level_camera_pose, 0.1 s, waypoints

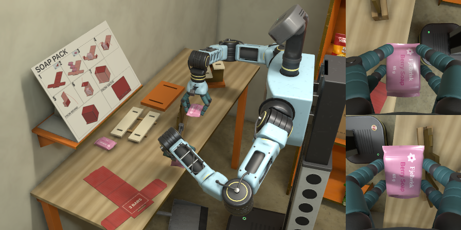R 88 1035 1407, -5 99 -13, -95 -1 30, 50, tips 19 -33 131, 19 33 131, -19 33 131, -19 -33 131. L 26 1101 1203, 18 81 56, 95 0 -30, 30, tips 19 25 130, 19 -21 129, -19 -33 131, -19 33 131. Base. Camera 2021, 0 60 80, 100 1 0
R522759602495599487405499530050t500500500i500500500m500500500r500500500 L506775551518581556595500470030t500500500i500500500m500500500r500500500 B500500500

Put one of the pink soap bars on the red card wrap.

R522759602495599487405499530035t500506499i500489498m500489498r500511498 L506775550518581556595500469030i500501499m500511498r500489498 B500501499
